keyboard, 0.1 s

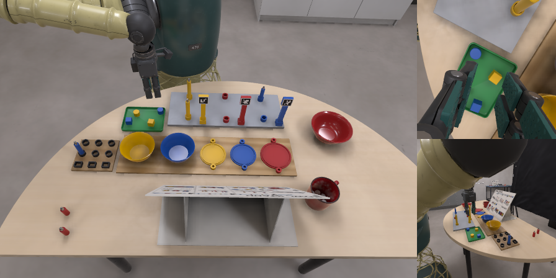R -173 665 690, 2 100 0, 18 0 -98, 34. Camera 827, 3 81 58, 100 -4 0

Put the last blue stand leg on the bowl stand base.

> a20 f2 s12 e1
